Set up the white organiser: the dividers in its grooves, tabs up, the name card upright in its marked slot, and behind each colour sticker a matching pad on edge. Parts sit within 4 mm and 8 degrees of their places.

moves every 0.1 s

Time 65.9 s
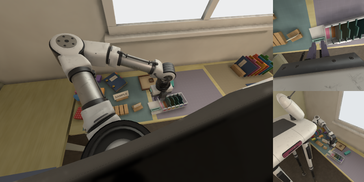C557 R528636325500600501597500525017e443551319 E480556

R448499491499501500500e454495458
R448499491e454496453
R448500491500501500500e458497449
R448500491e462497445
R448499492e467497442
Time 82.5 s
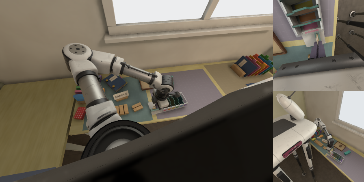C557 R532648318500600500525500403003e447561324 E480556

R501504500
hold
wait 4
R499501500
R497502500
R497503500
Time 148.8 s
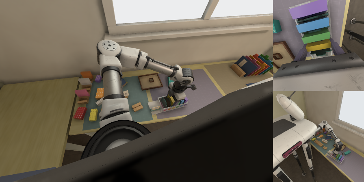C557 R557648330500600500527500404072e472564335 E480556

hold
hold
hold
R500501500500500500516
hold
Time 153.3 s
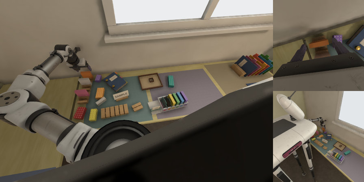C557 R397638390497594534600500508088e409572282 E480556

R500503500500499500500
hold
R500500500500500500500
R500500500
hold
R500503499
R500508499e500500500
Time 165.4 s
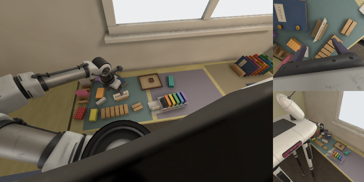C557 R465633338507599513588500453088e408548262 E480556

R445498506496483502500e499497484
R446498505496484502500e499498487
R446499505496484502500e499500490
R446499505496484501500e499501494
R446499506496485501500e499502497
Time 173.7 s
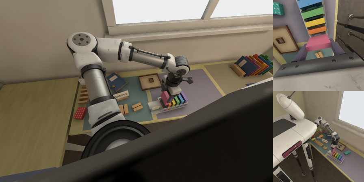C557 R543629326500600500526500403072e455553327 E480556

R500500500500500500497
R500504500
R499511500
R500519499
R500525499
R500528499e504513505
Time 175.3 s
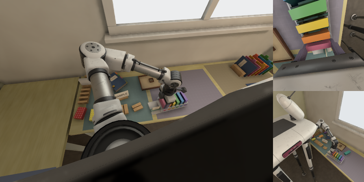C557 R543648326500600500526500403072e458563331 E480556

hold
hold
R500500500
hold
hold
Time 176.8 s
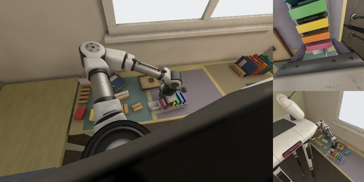C557 R543648326500600500526500403088e457563330 E480556

R499471501
R499456501500500500512e493476492
R496448503e489471488
R491447505500500500522e485474485
R480454511e476481481
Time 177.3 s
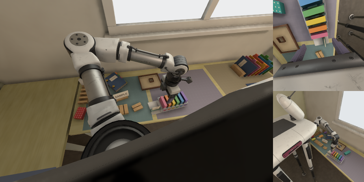C557 R541626327500600501526501403088e452551325 E480556

R469463517e469487477
R464476520e468494476
R466487518e472500479
R475495514e479502485
R484499509
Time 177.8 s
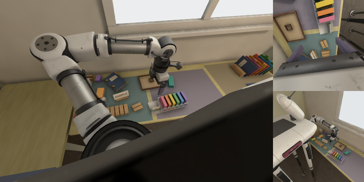C557 R525614336500600500526500403110e438548314 E480556

R492501505
hold
R499500500
hold
hold
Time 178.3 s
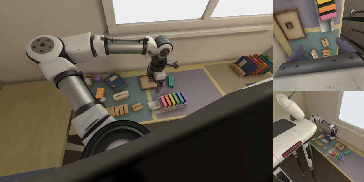C557 R523614337500600500526500403110e436549313 E480556

hold
hold
hold
hold
hold
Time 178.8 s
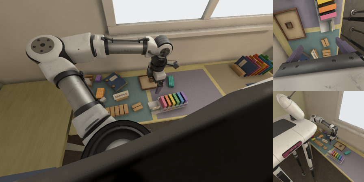C557 R523614337500600500526500403110e436549313 E480556

done
